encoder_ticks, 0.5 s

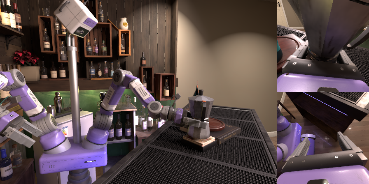R joints -6 16 -6 91 30 78 77, 436 -84 101, -5 74 -68, 99 10 3, 94. L joints 0 12 -34 105 44 -39 137, 474 610 120, 52 84 -16, 85 -52 -1, 84. Torso joints 130. Camera 1101 170 360, -96 22 -15, 22 97 -1
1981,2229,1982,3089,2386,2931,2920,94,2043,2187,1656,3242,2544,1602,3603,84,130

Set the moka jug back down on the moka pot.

1981,2230,1982,3088,2386,2932,2920,94,2053,2212,1656,3245,2538,1579,3633,74,130
